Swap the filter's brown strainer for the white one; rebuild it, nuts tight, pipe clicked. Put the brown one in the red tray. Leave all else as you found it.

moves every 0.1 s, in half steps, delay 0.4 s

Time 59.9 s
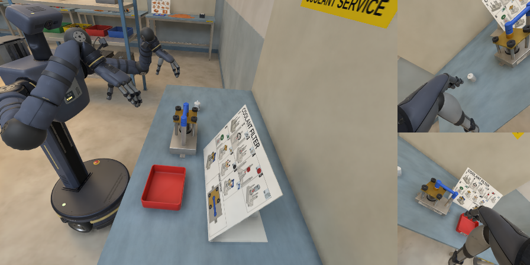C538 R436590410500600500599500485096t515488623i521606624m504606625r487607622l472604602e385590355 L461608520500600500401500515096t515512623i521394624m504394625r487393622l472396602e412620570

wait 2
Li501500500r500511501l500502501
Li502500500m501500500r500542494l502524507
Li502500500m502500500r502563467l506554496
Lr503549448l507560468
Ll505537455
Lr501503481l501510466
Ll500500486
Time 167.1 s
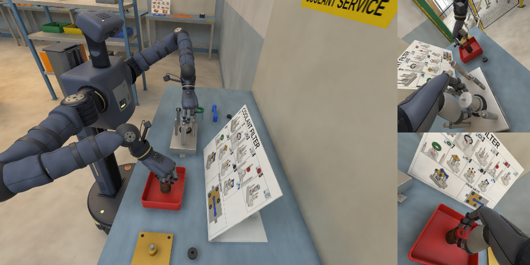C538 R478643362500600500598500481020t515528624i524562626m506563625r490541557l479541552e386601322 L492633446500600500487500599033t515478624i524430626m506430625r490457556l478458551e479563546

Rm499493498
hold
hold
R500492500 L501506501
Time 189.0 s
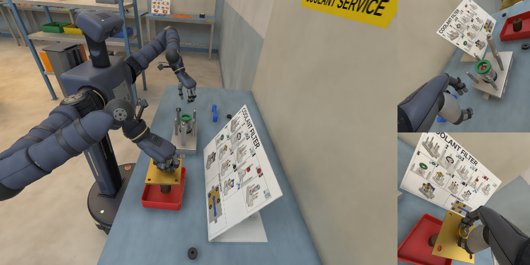C538 R480617357500600500598500481020t514529624i524564626m506564625r490543556l478542551e390598321 L490624478500600500424500565038t515479624i524427625m507427625r490460566l479461559e461567572

L477550554500536500500
L476548555500538500500
L475548554501538499500
L476546550501536499500
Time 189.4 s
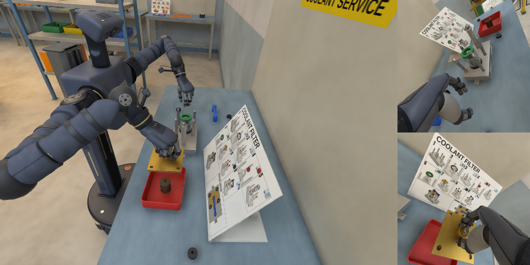C538 R480613363500600500598500481020t515529624i524564626m506564625r490543556l478542551e397596321 L487636490500600500445500584038t515479624i524427625m507426625r490460567l479461559e451582586

L482536541500528500500
L487524530500520500500
L493512516
hold
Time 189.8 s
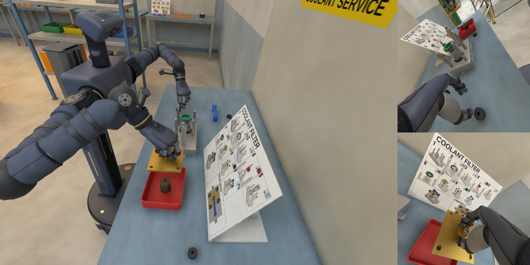C538 R480613363500600500598500481020t515529624i524564626m506564625r490543556l478542551e397596321 L481646501500600500470500595038t515479624i524427625m507426625r490460567l479461559e438595593

hold
hold
L500500500500502500500
hold
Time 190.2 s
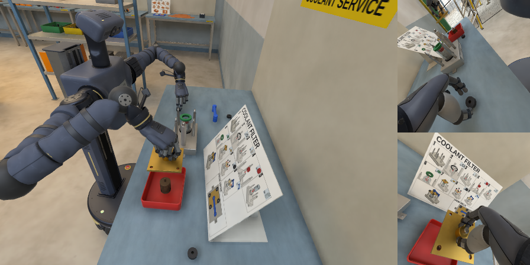C538 R480613363500600500598500481020t515529624i524564626m506564625r490543556l478542551e397596321 L479651506500600500482500598038t515479624i524427625m507426625r490460567l479461559e432600595

hold
R503494525e517486503 L500514500
R507490552 L499528501
R511484579 L500530503
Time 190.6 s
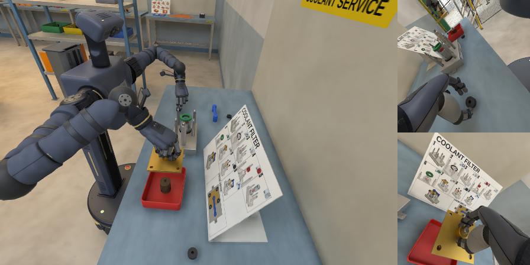C538 R480613363500600500598500481020t515529624i524564626m506564625r490543556l478542551e397596321 L479651506500600500483500598038t515479624i524427625m507426625r490460567l479461559e432599595

R516484598 L500522503t500496500i500504500m500503500
R516484603 Lt500495500m500504500
R516482603500502500500e600452535 L500502500500498500500t500495500i500504500m500504500
R514482605e599450545 L500500500t500496500i500504500m500504500
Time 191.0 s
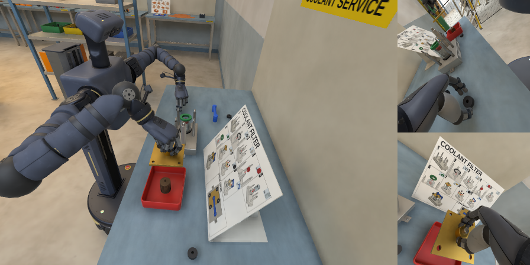C538 R481612370500600500598500481020t515529624i524564626m506564625r490543556l478542551e401593322 L479655506500600500483500599038t515479624i524427625m507426625r490460567l479461559e432600595

R514486605e598454555 Lt500496500i500504500m500504500
R514490605e592454564 Lt500496500i500505500m500504500
R516494603 Lt500501500i500499500m500504501
R516498603 Lt500498499i500501499m499500500
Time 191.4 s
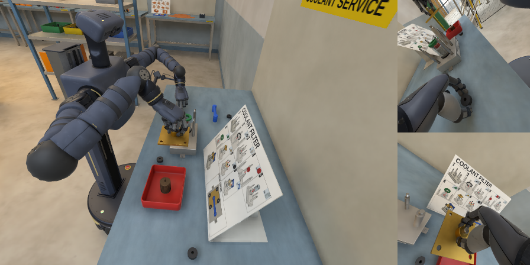C538 R485608393500600500598500481020t515529624i524564626m506564625r490543556l478542551e422585327 L479657506500600500482500598029t515474624i524431625m507431625r490460567l479461559e432600595

R514498605i498486495m500489495 Lt501489498i499505499m499503499r500500498l500500499
R514502605500502500500 Lt501482495i499509498m500506497r500500497l500500497
R513506600e559474590 Lm500507497r500500497l501500497
R511514588e547482581 Lt501484495i499510497m500508497r500500497
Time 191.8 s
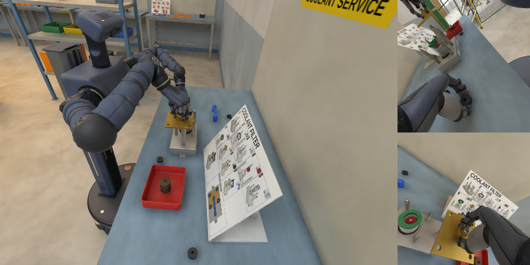C538 R488607415500600500598500480020t515529624i524564626m506564625r490543556l478542551e442575341 L479657506500600500482500598026t515474625i524433626m507434626r490460567l479461559e432600595

R509522571e537494565 Lr500500497l501499498
R506528542e525506540 Lt501485496r500500497l500500498
R503532520e514512517 Li498509498r500500497l500500498
R500528506 Lr500500497l500500498
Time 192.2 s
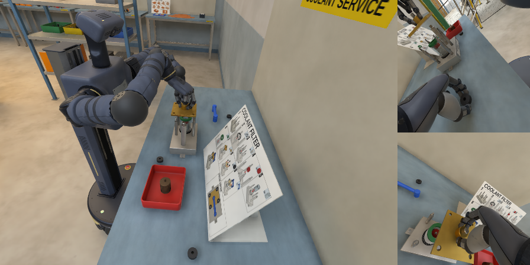C538 R492609440500600499598500479020t515529625i524563625m506564625r490543556l478542551e461568365 L479657507500600500482500598022t515471624i524434625m506434625r490460563l479461557e432600595

R499520501
R500510500 Lr500499498l500499498
hold
hold
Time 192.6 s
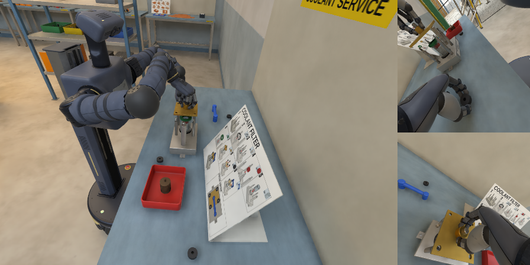C538 R493615446500600499598500479020t515529625i524563625m506564625r490543556l478542551e464569370 L479657507500600500482500598022t515471624i524434625m506435625r490460560l479461554e432600595

Lr500499499l500499499
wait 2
R497500500500502500500 Lr499499499
R497502500500504500500
R497506500
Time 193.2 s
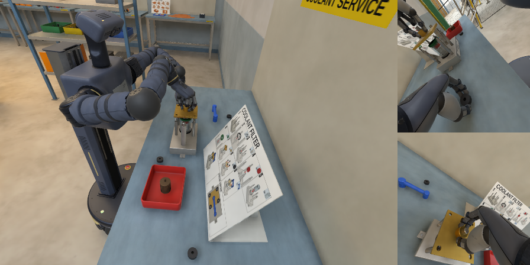C538 R493617446500600500598500480020t515529625i524563625m506564625r490543556l478542551e465571370 L479657506500600500482500598022t515471624i524434626m506435625r490459557l478459551e432600595

R497508500
R499508499
R500508500
hold
hold
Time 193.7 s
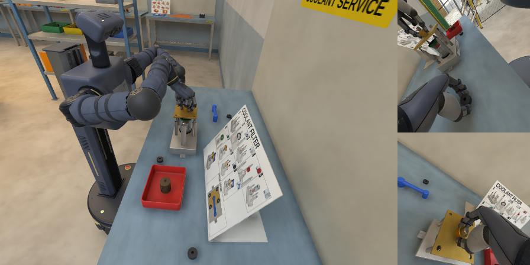C538 R492618446500600500598500478020t515529625i524563625m506564625r490543556l478542551e465571371 L479657507500600500482500598022t515471624i524434626m506435625r490458556l478459551e432600595

hold
R500506500
R500516500
R499518499
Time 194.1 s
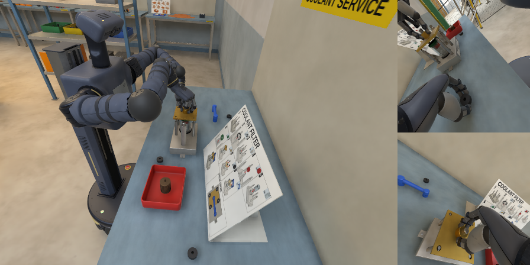C538 R492620446500600500598500478020t515529625i524563625m506564625r490543556l478542551e466572371 L479657506500600500482500598022t515471624i524434626m506435625r490458556l478459551e432600595

R499514499t503518495i498489497m500492497
R500508500t501506499i499496499m500497499
Rt500499500i500501500m500501500
Rt500498500i500502500m500502500
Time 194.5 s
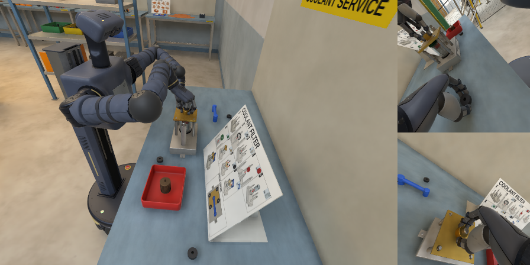C538 R492623446500600500598500478020t515529625i524563625m506564625r490543556l478542551e466573371 L479657506500600500482500598022t515471624i524434626m506435625r490458556l478459551e432600595

Rt500497500i500503500m500503500
Rt500497500i500504500m500504500
Rt500492500i500509500m500509500r500498504l500498503
Rm500507500r500499504l500499504
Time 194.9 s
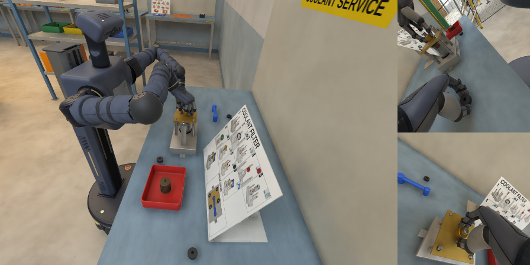C538 R492624446500600500598500478023t515527625i524565626m506565625r490543556l478542551e467574371 L479657506500600500482500598022t515471624i524434626m506435625r490458556l478459551e432600595

Rt500496500i499505500r500498507l500499504
Rr500499505
R499496499r500500504l501498504 L500496500
R499474499r500500502 L500482500500494500500t502486497m500506498r500499499
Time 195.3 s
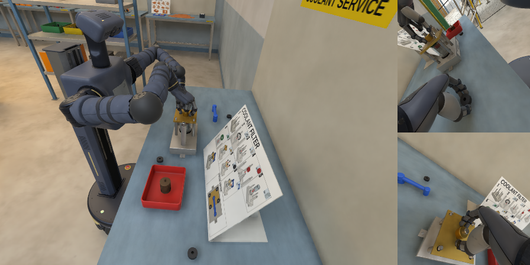C538 R492624446500600500598500478036t515521625i524572626m507572625r490541558l478541552e467574371 L479657507500600500482500598022t515471624i524434626m506435625r490458556l478459551e432600595

R499450499500498500500t501502500i500499500m500499500r500500502l501499503 L501468501500488500500t502487497
R499440496500492500500 L507462504500478500500i499508498
R499442487500486500500r500500501 L514464506500468500500t501487496m500505498
R496462465500478500500l500500501e469494449 L520468508500464500500
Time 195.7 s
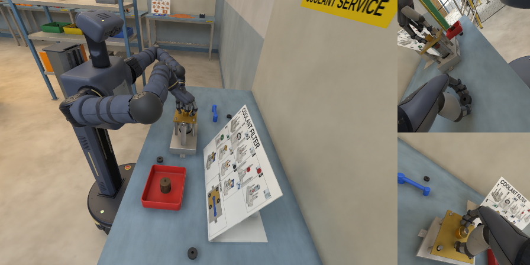C538 R492623446500600500598500478041t514519625i523575626m507575625r490541564l478539557e467574371 L479656507500600500481500598022t515472624i524434626m506435625r490458556l478459551e432600595

R493482442500472500500e458512421 L524472510500464500500
R484492428501466501500e446528407 L527474510500464500500t501488497
R477498424501464501500 L528476511500464500500
R470500425500464500500 L528478514501462499500
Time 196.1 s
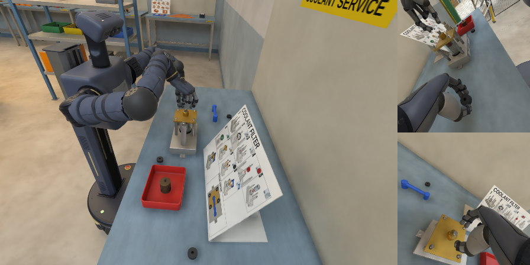C538 R492611444500600500599500485038t515520625i523574626m507574625r490540566l479539559e463570368 L481649508500600500463500593022t515472624i524435626m506435625r490457556l478459551e429601596

R465500428500464500500 L527478516501462499500
R462500434500464500500 L525476514500464500500
R462506439500466500500 L525474514500464500500
R463522446500468500500 L524474516500464500500
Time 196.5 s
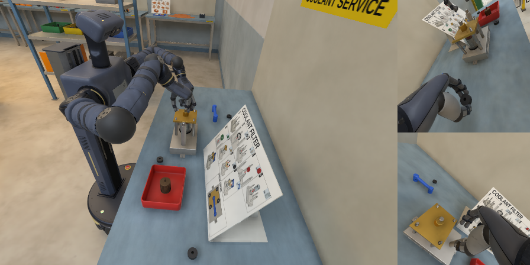C538 R488610429500600500599500511038t515521625i523574626m507574625r490540566l479539560e452575349 L487643510500600500439500579023t515472624i524435626m506435625r490457556l478459551e428601596

R466538455499468501500 L524476516500464500500
R469554463500466503500 L524474516501464501500
R473566467501464501500 L523474517501464501500
R475572469500462500500 L521472516501464499500
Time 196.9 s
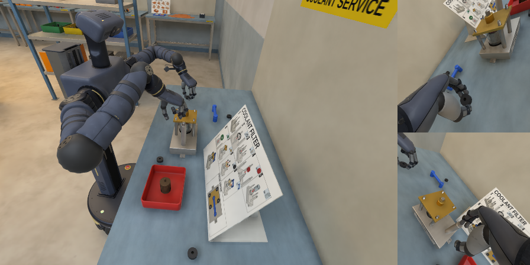C538 R480611415501600500593499536038t515521625i523574626m507574625r490540566l479539560e435584333 L493638514500600500419501559023t515472624i524435626m506435625r490457556l478459551e430599596

R475574472500462500500 L520470517501464499500
R476574473500462500500 L518470518500464500500e517474492
R476574476500462500500 L517472517500464500500
R482574479500464500500 L514470517501464499500
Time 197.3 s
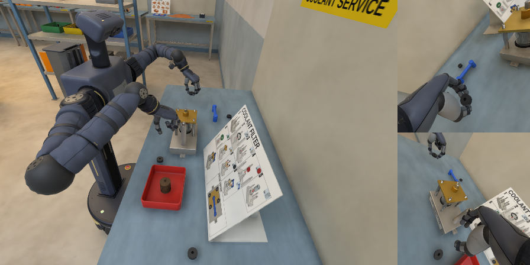C538 R473623407500600500580500559038t515521625i523574626m507574625r490540566l479539560e418595325 L498632517500600500406500535022t515472624i524435626m506435625r490457556l478459551e433597595

R487572484500466500500 L511470520501464501500
R492558492500472500500 L511468520501464501500
R497540497500482500500 L508468520500464500500
R500520500500490500500 L506466520500462500500
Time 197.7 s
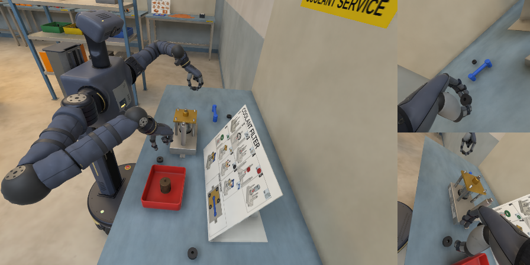C538 R468640401500600500560500580038t515521625i523574626m507574625r490540566l479539560e404601322 L502626521500600500400500508022t515472624i524435626m506435625r490457556l478459551e437592593

L504468518500464500500
L504470516501468501500t501487497
L503476514501474501500t501486496i498508497
L500486508501484499500
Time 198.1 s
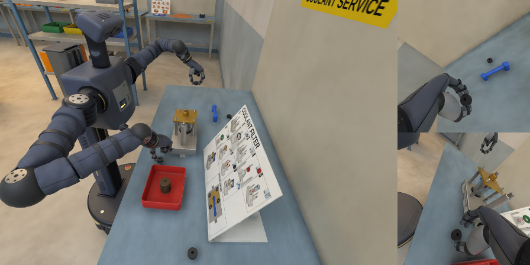C538 R467651399500600500545500589038t515521625i523574626m507574625r490540566l479539560e401604321 L504619525500600500402500480022t515472624i524435626m506435625r490457556l478459551e441587591

hold
hold
L500500500
R499502499 L500500497
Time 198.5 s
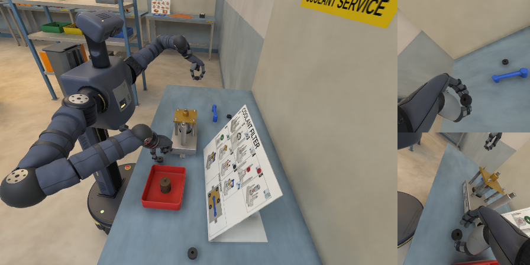C538 R467651399500600500544500590038t515521625i523574626m507574625r490540566l479539560e402604321 L505613529500600500409500459022t515472624i523435625m506435625r490457556l478459551e444583589

R499514499 L493500476
R497528500 L484500451e527464476
R499528499 L477500424
R501522499t500506500i500495500m500496500 L472498407
R501512499i500494500m500495500 L469500398i499509498m500506498
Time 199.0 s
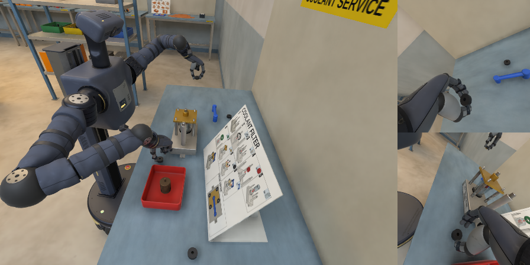C538 R467651399500600500544500590038t515521625i523574626m507574625r490540566l479539560e402604321 L505613529501600500409501458022t515472624i523435625m506435625r490457556l478459551e445582589

Rt500506500i500494500m500495500 L469500398499500501500t501484496i499510498e559434418
Rt500506500i500494500m500495500 L469500398t501483495i499510497m500507497e554434409
Rt500506500i500494500m500495500 L467498397e549440402
Rt500501499i500499499m500495500 L467500397t502483495e547450397
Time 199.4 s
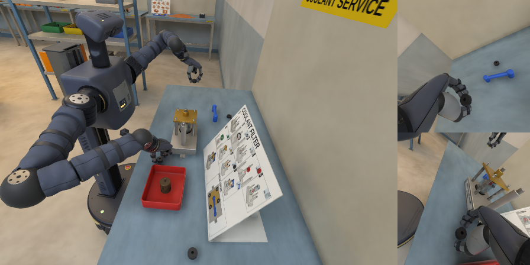C538 R467656399500600500544500590036t515522625i523572626m507573625r490540566l479539560e402605321 L500613514501600501409501458022t515472624i523435625m506435625r490457556l478459551e454572580

Rt500508498i500496499m500498499l500500499 L469500398e540456393
Rt501515496i499493498m499496498r500500497l501500498 L469500398e531462390
Rt501518495i499492498m499495497l501500497 L469500401e523468390
Rt501513496i499493498r500500497 L472504409e516478400
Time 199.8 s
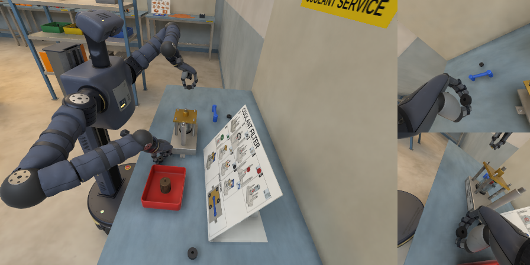C538 R467657399500600500544500590024t515527625i524566626m507567626r490540566l479539560e402605321 L493613491501600500409501458022t514472624i524435625m506435625r490457556l478459551e466558561

Rt502513496r500500497l501500497 L476510425e511488415
Ri499492498r500500497 L484518451e510498439
Rr500500497l500501498 L492524472e508504463
Rt502514496r500500497l500500498 L497526489
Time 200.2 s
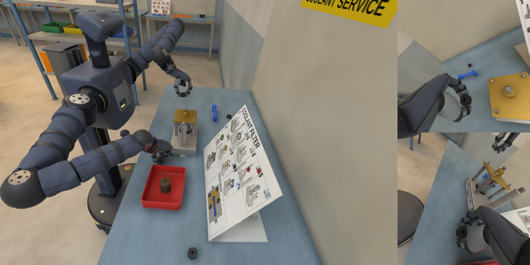C538 R467657399500600500544500590022t515529625i524566626m506566625r490540564l479539558e402605321 L486613469501600501409501458022t515472624i524435625m507435625r490457556l478459551e473549536

Ri498492498l500500498 L499522499
Rm500494498r500501498l500501498 L499512501
Rt502515496r500501498
Ri499491497l500501499 L501500501
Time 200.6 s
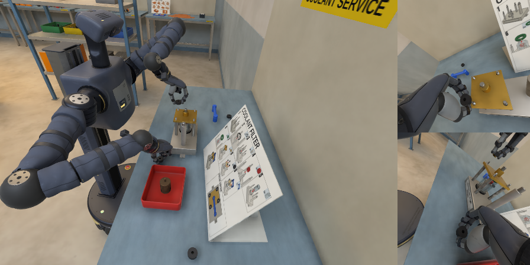C538 R467657399500600500544500590022t515529624i524566626m506566625r490540560l479540554e402605321 L482617456500600500409501458022t515472624i524435625m507435625r490457556l478459551e476549521

Rr500501499l500501499
Rm500493498
Rt501516496r499501499l500501499
Ri498491498r499501499
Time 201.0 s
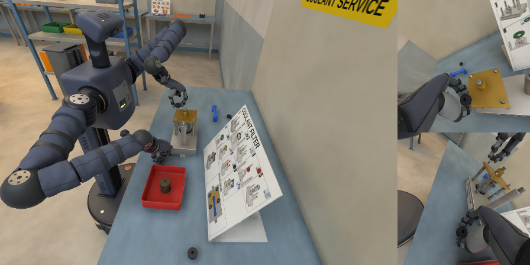C538 R467657399500600500544500590022t515529624i524566626m506566625r490541558l479540552e402605321 L482620456500600500409500458022t515472624i524435625m507435625r490457556l478459551e476549521

Rt502517495r500501499
R499496501i498490497 L500502500
R500478500m500493497r500501500 L500506500
R501454496500498500500 L497512500t503483495
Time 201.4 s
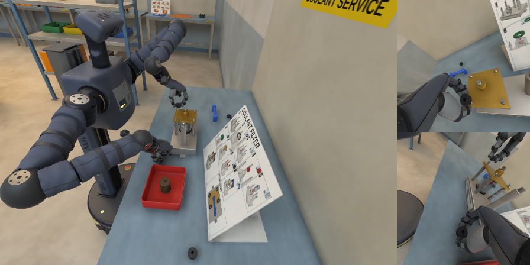C538 R467657399500600500544500590022t515529625i524565625m506566625r490542556l478542551e402605321 L482620457500600500409500458022t515472624i524435625m507435625r490457556l478459551e476549521

R507436482500496500500e496482499 L497514500
R514426466500494500500e494480497 L500514500500508500500
R520426449500494500500e493486499 L500508500500546500500
R523430438500494500500e494490500 L500504500499588501500
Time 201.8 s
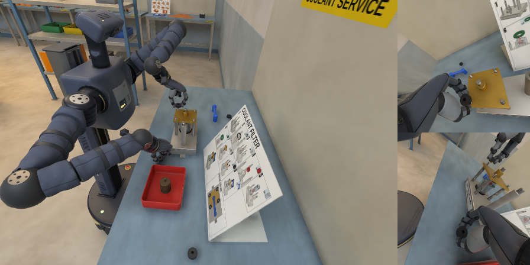C538 R467655399500600500544500590022t515529625i523565625m506566625r490543556l478542551e401605321 L482620456500600500409500458022t515472624i524435625m507435625r490457556l478459551e477550521

R525432432499492501500e501492501 L500500500499608501500
R527436431499492501500e507492501 L500500500500610500500
R527440431500494500500e513492501 L499500499500606500500
R527442431500494500500e520492503 L499500499500600500500
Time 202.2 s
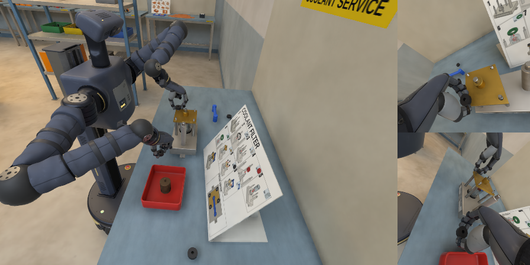C538 R469640392500600500541500591022t515529625i523565625m506566625r490543556l478542551e400601321 L482623457500600501404500472022t515472624i524435625m506435624r490457556l478459551e478551524

R524444436499494501500e525492503 L499500499499566499500
R521448442499494501500e530492504 L499500499499526499500
R516460453e523494503
R511474469500498500500e514492503 L500498497
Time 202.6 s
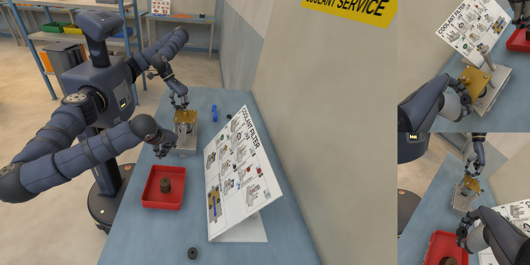C538 R475626377500600501536499593022t515529625i523565625m506566625r490543556l478542551e401599321 L482623457499600501413499549022t515472624i524435625m506435624r490457556l478459551e478563547

R506486486 L499498499499500501500
R501496496
L499500499
hold
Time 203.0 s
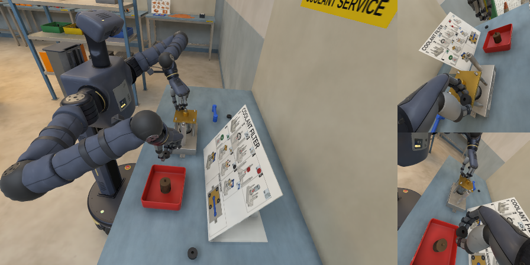C538 R479615365500600501533499595022t515529625i523565625m506566625r490543556l478542551e406598322 L482623457500600500432500573022t515472624i524435625m506435624r490457556l478459551e477569555

Lt502485496i499508498m500505499
Lt501494498i499504499m500502499
Lt500501500i500499500m500499500
Rt501518495 L482498496t500502500i500498500m500498500
L462498493t500503500i500497500m500497500
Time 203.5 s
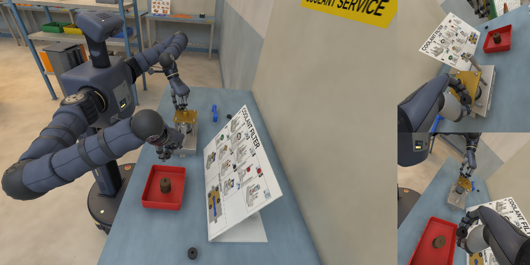C538 R480613363500600500532500595022t515529625i523565625m506566625r490543556l478542551e406597322 L482623457500600500432500573022t515472624i524435625m506435625r490457556l478459551e477569555

L449498500t500504500i500496500m500498499
R497498500 L448500516t500506500i500495500m500500499r500501504l500500502
L462500535t500504500m500502498l500501503
L486500551i500497500m499504498r500502507l501503504e470504547
L516502555l501502505
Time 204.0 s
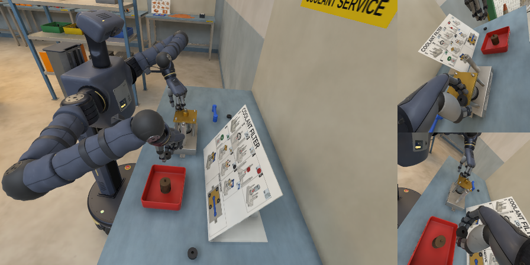C538 R480613363500600500532500595022t515529625i523565625m506566625r490543556l478542551e406597322 L478623456500600499432500573031t515475624i524432625m506426626r490457556l478459551e477568554

L540502551m498502500r500499503l500500503
L551504531r500500502l500499503
L552504507m500500501r500500502l500500502
L544502482i500496501m500500501r500501502
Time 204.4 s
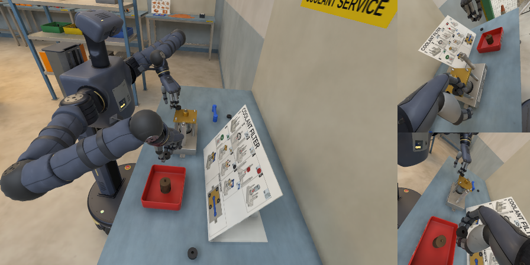C538 R480613363500600501532499595022t515529625i523565625m506566625r490543556l478542551e406597322 L472622464500600499432501574037t515479624i524427625m507428623r490459563l479461556e472569562

L530502462i501494501
L508502449i501492502m500499500l501500501
L486502446i502492502
L466500458i502495501e518472450
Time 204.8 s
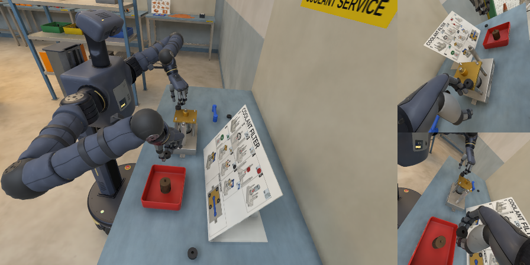C538 R480613364500600500532500595022t515529625i523565625m506566625r490543556l478542551e406597322 L481623468500600499432500573035t515480624i523432624m506427625r490459565l478461559e470573567

L456498476501500499500i501500500
L452498497i500503499
L453500516i499503499m500502500
L467502533m500505499
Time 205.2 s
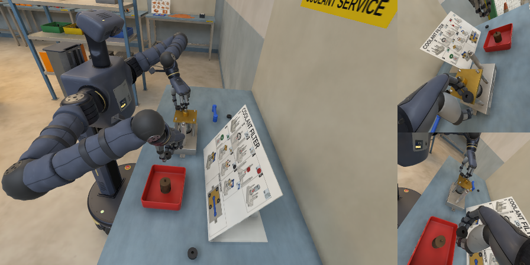C538 R480613363500600500532500595022t515529625i523565625m506566625r490543556l478542551e406597322 L482623458499600500432500573039t515480624i524424626m506427625r490460566l479461560e476571558

L486502548m500508499
L513500555m499509498
L541502555m497509498
L557504537
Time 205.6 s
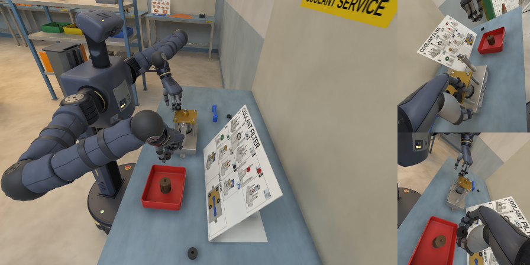C538 R480613363500600501532499595022t515529625i523565625m506566625r490543556l478542551e406597322 L472623457500600500432500573041t515480624i524426625m507420626r490460566l479461560e477566554

L555504510m499500501
L542502480m500497501e513500484
L527500459m500496501e524486462
L506500449i501495501e530480450
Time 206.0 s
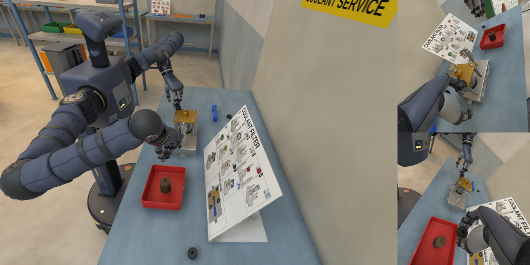C538 R480613363500600500532500595022t515529625i523565625m506566625r490543556l478542551e406597322 L476623468500600500432500573036t515480624i524428625m507430624r490460566l479461560e471571565

L487500448i502495501e530478445
L467500459
L455498475i501500500
L452498497i500501500
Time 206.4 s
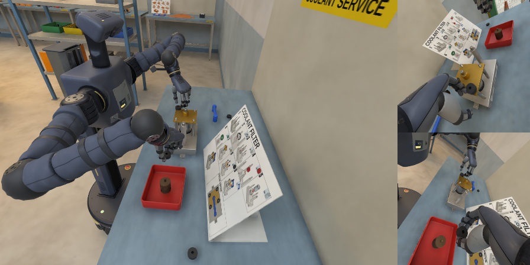C538 R480613363500600500532500595022t514529625i523565625m506566625r490543556l478542551e407597322 L484623463500600501431499573037t515480624i522429625m506427625r490460566l479461560e473572563

L453500516
L466502534i499501500m500506499
L486502548
L514500554m498509498
